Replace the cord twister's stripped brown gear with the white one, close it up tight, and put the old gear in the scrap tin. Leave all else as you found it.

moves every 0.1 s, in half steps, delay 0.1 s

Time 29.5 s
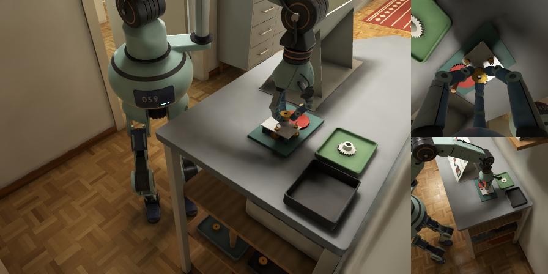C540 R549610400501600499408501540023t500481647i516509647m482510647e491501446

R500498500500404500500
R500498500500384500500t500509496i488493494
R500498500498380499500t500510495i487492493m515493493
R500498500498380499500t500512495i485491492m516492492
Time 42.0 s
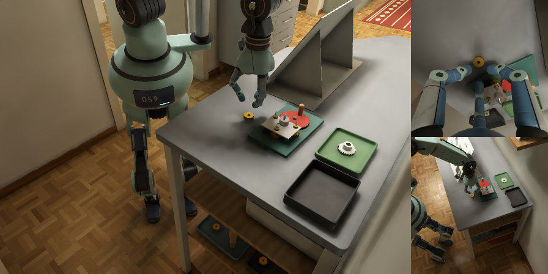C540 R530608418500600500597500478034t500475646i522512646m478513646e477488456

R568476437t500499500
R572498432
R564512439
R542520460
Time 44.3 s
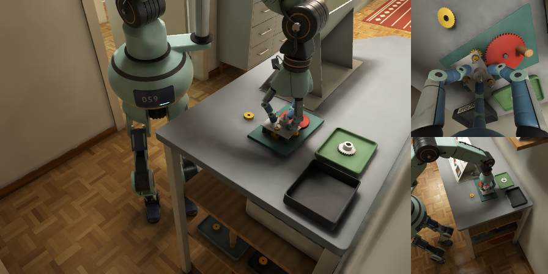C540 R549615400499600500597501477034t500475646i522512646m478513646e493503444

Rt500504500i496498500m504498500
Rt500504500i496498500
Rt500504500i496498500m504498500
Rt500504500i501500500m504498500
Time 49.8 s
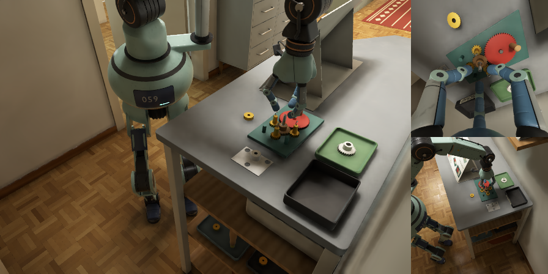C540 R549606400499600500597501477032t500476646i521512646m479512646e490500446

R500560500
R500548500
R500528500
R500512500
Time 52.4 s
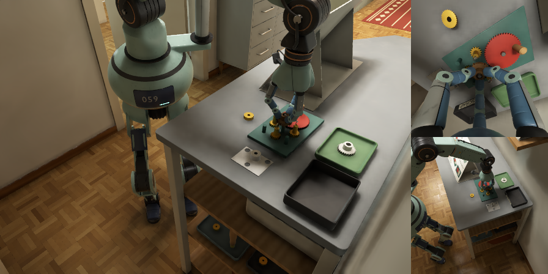C540 R549609400499600500597501477015t500484646i514508646m488507646e491501446

R508454460497500498500
R515472431496500495500
R521488400496500495500
R525496378493500496500t500510495i489494494
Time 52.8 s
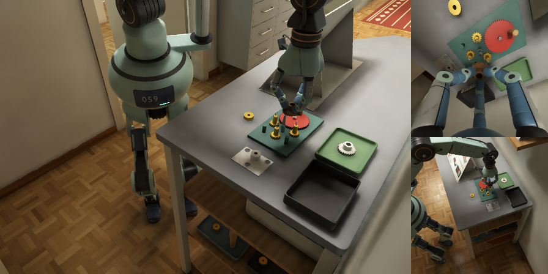C540 R551598392502600497597498477015t500484646i514508646m488507646e490500445

R526500370493500496500t500511495i487493493m511492493
R524506371493500496500t500512494i486492492m513491492
R525516378492500495500t500513494i485491492
R521532402490500494500m513490492
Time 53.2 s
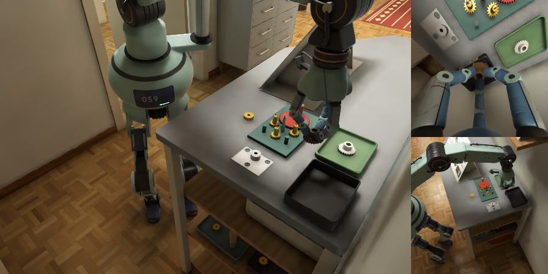C540 R556598364504600494597494477015t500484646i513509646m488507646e497518432

R513548430488500493500i486491492
R508550458488500493500
R505538482
R503526495
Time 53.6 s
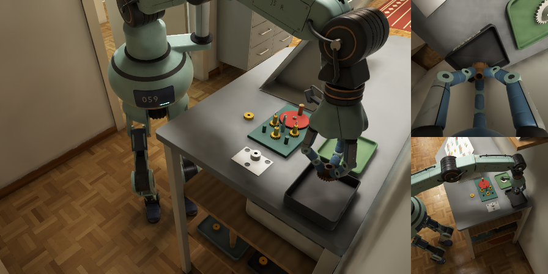C540 R559607348509599488597489477014t500484646i513509646m488507646e500535424

Rt500509496i491494495m509493495
hold
R500500500
hold
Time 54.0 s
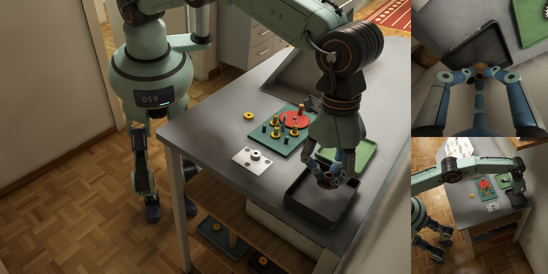C540 R560610348509599486597488478015t500484646i513509646m488507646e500536424

hold
R500510500
R500524500
R500540500502500501500
R501546498
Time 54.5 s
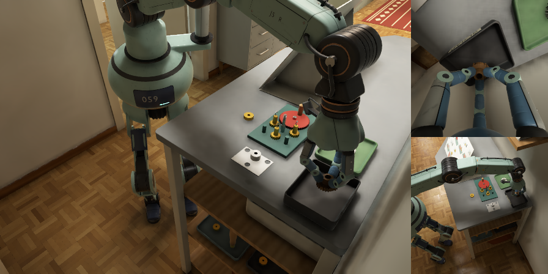C540 R560612348509599486597488478015t500484646i513509646m488507646e500536423

R501536498
R500520500
R499510502
hold
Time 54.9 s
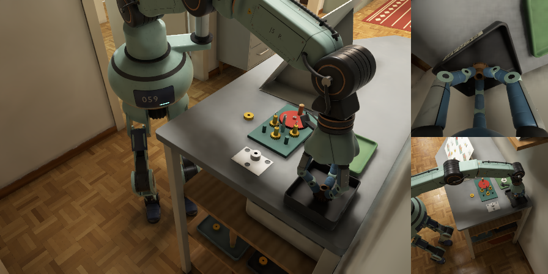C540 R560620347509599487597488477015t500484646i513509646m488507646e501540422

hold
R500500500502500501500t500507496i493495496m507495496
Rt500503499i498498499m502498499
Rt500499500i501501500m499501500
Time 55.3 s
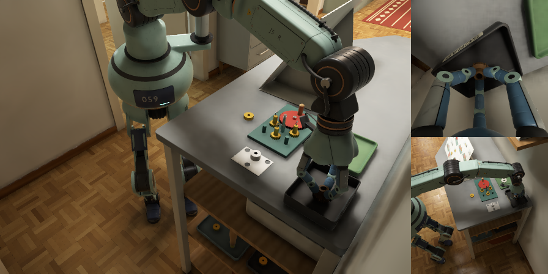C540 R560620348509599487597489477015t500484646i513509646m488507646e501541422

R500496500500498500500t500497500i502502500m497502500
R500484500t500495500i504502500m496502500
R502470501498500499500t500492500i507503500m492504500
R502454504t500495500
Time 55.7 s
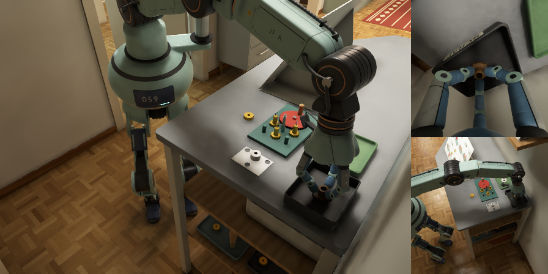C540 R560619347509599488597489478021t500480646i516510646m485509646e501541422

R505442510
R521446527503500499500
R537464547504500500500
R557480571505500503500
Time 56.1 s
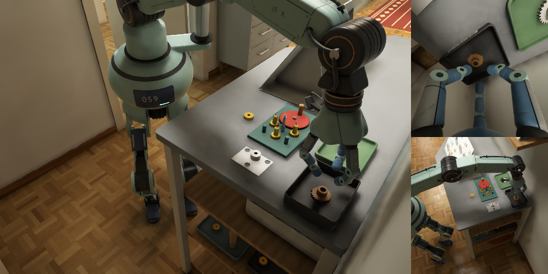C540 R562608350509599488597488478034t500475646i521513646m479512646e501535425

R571494590507500504500
R579498600507500504500
R573504594505500503500
R561516576505500503500
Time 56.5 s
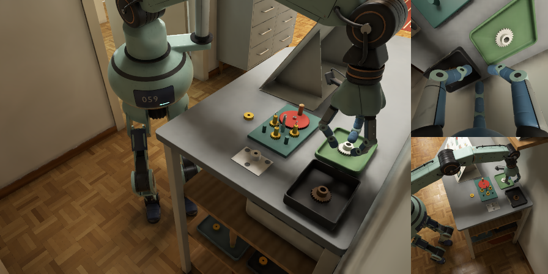C540 R576605369507599491597491477034t500475646i522513646m478512646e509532432

R545526559
R525528532504500500500
R509524513504500500500
R503516502
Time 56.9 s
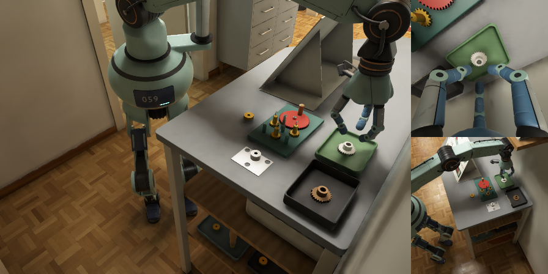C540 R586611382505600495597494477034t500475646i522513646m478512646e515536437

hold
R500500500
hold
hold
R499510502502500501500
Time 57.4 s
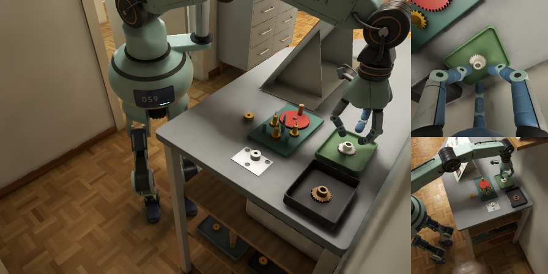C540 R587612382505600495597494477034t500475646i522513646m478512646e515537437

R496520502
R496532502502500501500
R497538501502500501500
R500530500501500503500
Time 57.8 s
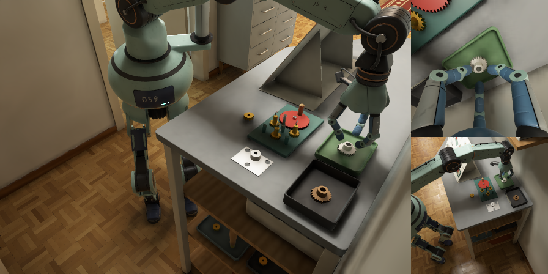C540 R586616382504600496597495477034t500475646i522513646m478512646e515538437

R500518500
hold
hold
hold
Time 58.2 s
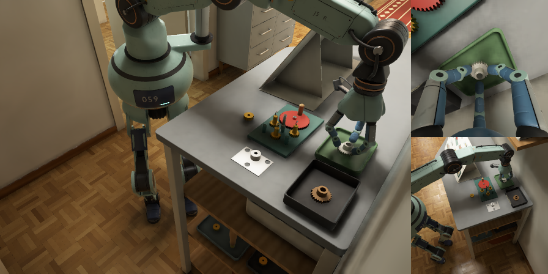C540 R586621383503600497597496477034t500475646i522513646m478512646e516541436

Rt500504500i496497500m504498500
hold
Rt500504500m504498500
Rt500504500i496498500m504498500
Rt500504500i496498500m504498500
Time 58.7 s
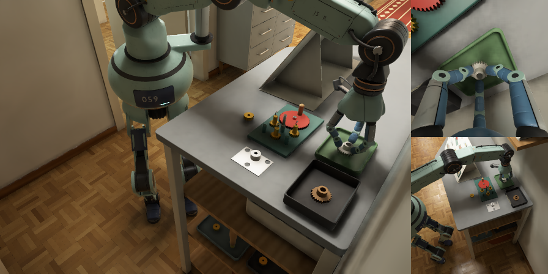C540 R586620383503600497597496477026t500479646i518510646m482511647e516540436

Rt500504500i496498500m504497500
Rt500504500i496498500m504497500
Rt500504500i496497500m502499500
Rt500503499i496498498m504498498
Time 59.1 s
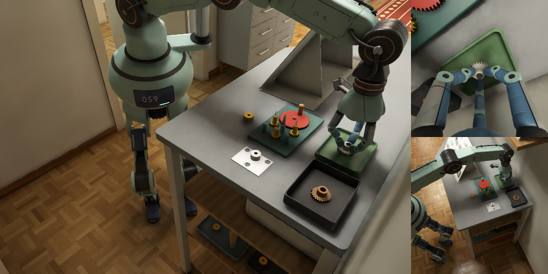C540 R586620383503600497597496477018t500484647i515509647m485508647e516540436

Rt500507496i490494494m511494494
Rt500510494i486492491m515491491
Rm514492492
R500494500i488493493
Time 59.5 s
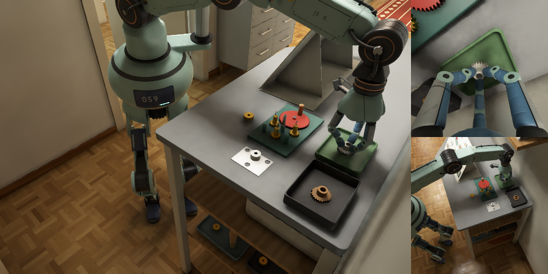C540 R586620383503600497597496477015t500484646i513508646m487508646e516540436

R500482500
R499458502t500510495i488493493
R496434502
R484422507
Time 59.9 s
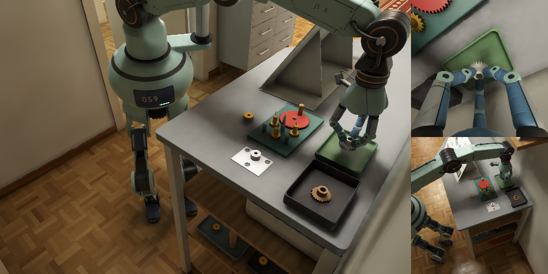C540 R586614383503600497597496477015t500485646i513508646m487508646e516539437

R467428515503500502500t500511495i487492493m514491492
R445442527i486492492m515491491
R422460538502500504500
R403476545502500504500t500512494
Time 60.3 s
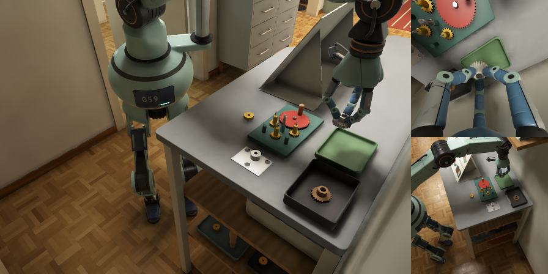C540 R577600387502600498597497477015t500484646i513508646m487508646e509523439

R393490550
R399504548503500502500
R415514541502500504500
R444520526502500504500
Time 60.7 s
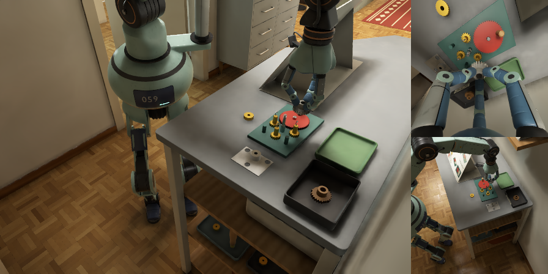C540 R555599397501600499597498477015t500485646i513508646m487508646e493502446

R471522512502500504500
R491516504
R497508501
R499502502502500501500
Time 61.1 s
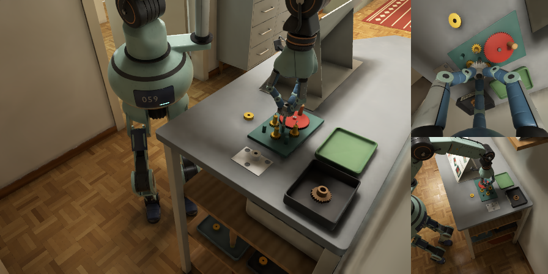C540 R549603400499600500597500477015t500485646i513508646m487508646e489498447

hold
hold
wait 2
R500504500
R502510501
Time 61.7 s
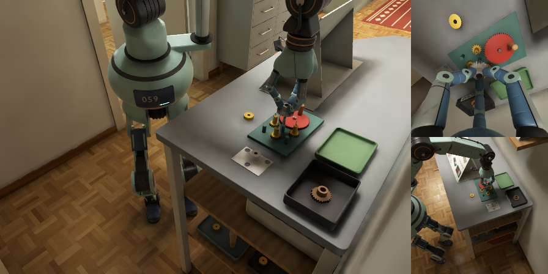C540 R549603400499600500597501477015t500485646i513508646m487508646e489499447

R502512501
R502510501
R500510500
R500512500
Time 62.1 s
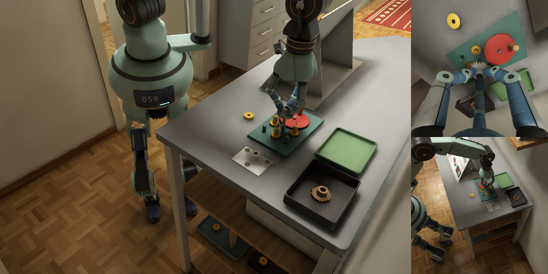C540 R549605400499600500597501477015t500485646i513508646m487508646e490499447

R500512500
R500512500
R500510500
R500510500
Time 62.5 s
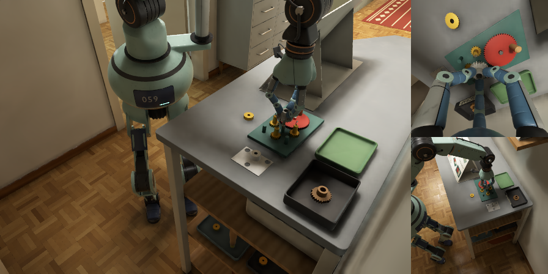C540 R549607400499600501597501477015t500485646i513508646m487508646e491500446

R500510500
R500512500
R500512500
R500512500
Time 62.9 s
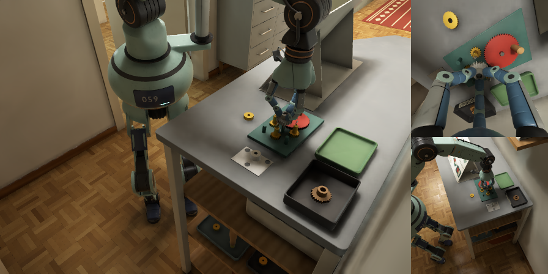C540 R549610400499600501597501477015t500485646i513508646m487508646e491501446

R500512500
R498510499
R498510499
R500510500i487491492m514490491
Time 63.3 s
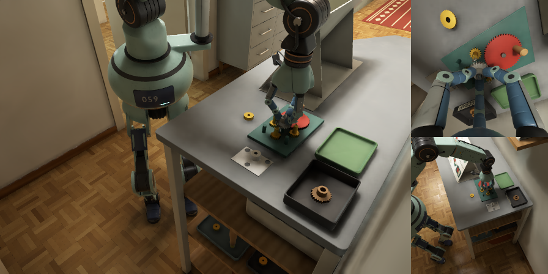C540 R549612400499600501597501477015t500485646i513508646m487508646e492502445

R500512500
R500512500
R500512500
R500512500
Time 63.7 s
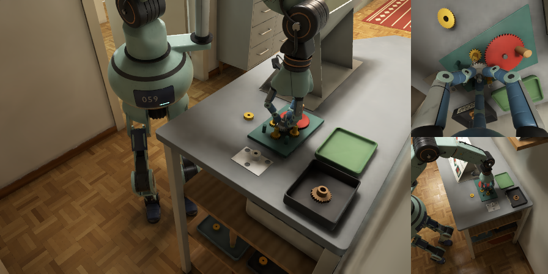C540 R549615400499600501597501477015t500484646i513507646m487507646e493503444

R500512500
R500510500
R500510500
R500510500
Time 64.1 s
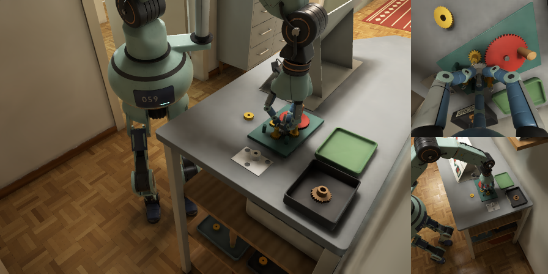C540 R549617400499600501597501477015t500484646i513507646m487507646e494504444

R500510500
R500508500
hold
hold
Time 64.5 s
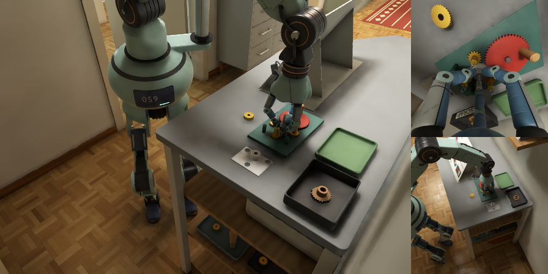C540 R549619400499600500597501477014t500484646i513507646m487507645e494505443

R500500500
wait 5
Rt500506497i493496496m507495496
R498502499t500499500i499500500m501500500
Rt500498500i502501500m498501500
R500500500t500496500i503502500m497502500
R500488500t500492500i507504500m493504500
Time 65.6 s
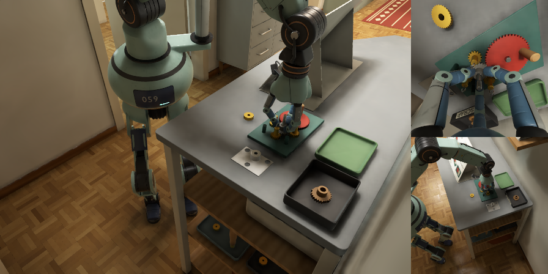C540 R549619400499600500597501477019t500482646i515508646m485508646e494505443

R500470500i507504500m492504500
R500446500m495503501
R497434498
R487442487
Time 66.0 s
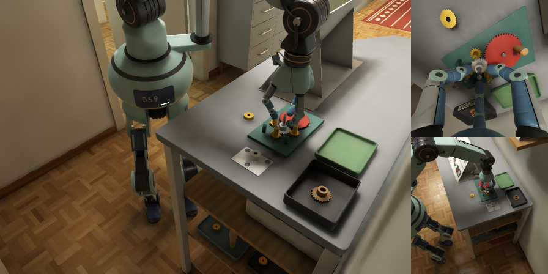C540 R549610400499600500597501477034t500475646i522512646m478512646e492502445

R475458472
R453474447
R433488427
R427508421
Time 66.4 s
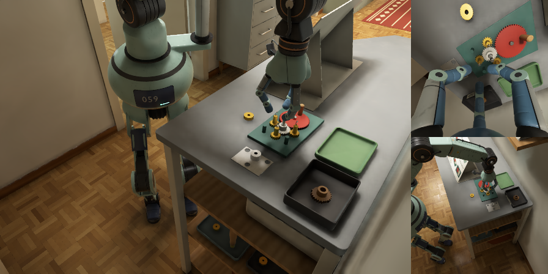C540 R539602389499600501597501477035t500475646i522512646m478513647e485499444

R437528432
R454548452
R473558471
R487550487
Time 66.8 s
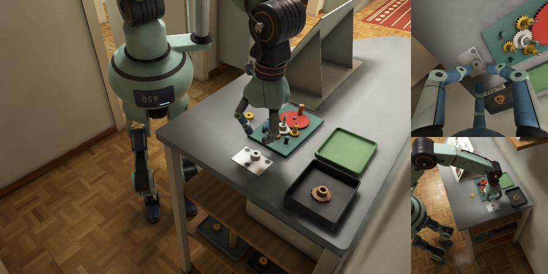C540 R529609379499600501597501477035t500475646i522512646m478513647e483502438

R498534496
R500516500
hold
hold
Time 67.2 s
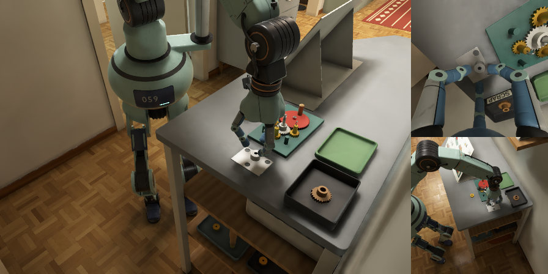C540 R528616378499600501597501477035t500475646i522512646m478513647e484505435

hold
hold
R500510500
R500520500
R500530500500502500500
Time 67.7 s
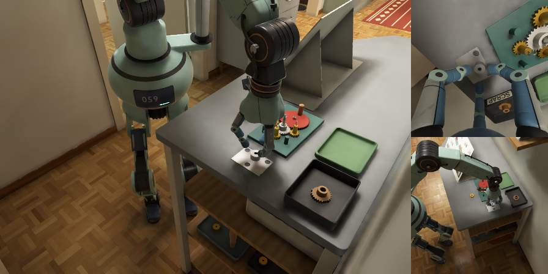C540 R528617378499600501597501477035t500475646i522512646m478513647e484505435

R500534500
R500530500
R501518498
hold
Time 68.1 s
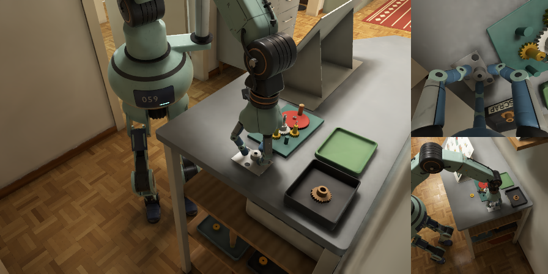C540 R528623378499600501597501476035t500475646i522512646m478513647e486508433

hold
hold
Rt500504501i497499501m504497500
hold
Rt500505500i496498500m505497500
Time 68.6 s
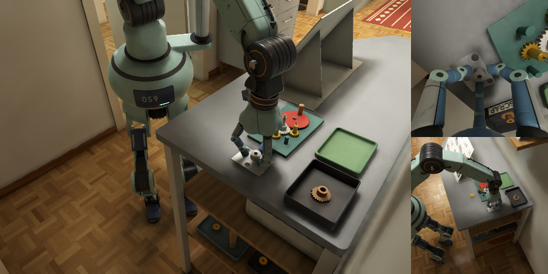C540 R528624378499600501597501476032t500477647i521512647m480511647e486509433

Rt500506500i495497500m505498500
Rt500506500i495497500m505498500
Rt500505500i495497500m505497500
Rt500502499i498499499m502499499
